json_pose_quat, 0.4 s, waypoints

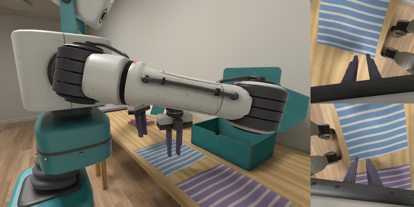R 380 -98 84, 7 9 -99, 95 -32 4, 26. L 364 140 85, 8 -9 -99, -90 -44 -3, 26. Base. Camera 3 -558 405, 52 83 -20, 85 -53 0
{"right": {"position": [0.380, -0.098, 0.084], "rotation": [0.016, -0.809, -0.584, -0.057], "gripper": 0.026}, "left": {"position": [0.364, 0.140, 0.085], "rotation": [0.016, 0.847, -0.528, 0.057], "gripper": 0.026}, "base": [0.000, 0.000, 0.000]}

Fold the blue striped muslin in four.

{"right": {"position": [0.348, -0.097, 0.068], "rotation": [0.003, -0.678, -0.733, -0.054]}, "left": {"position": [0.330, 0.134, 0.068], "rotation": [0.005, 0.733, -0.678, 0.053]}}
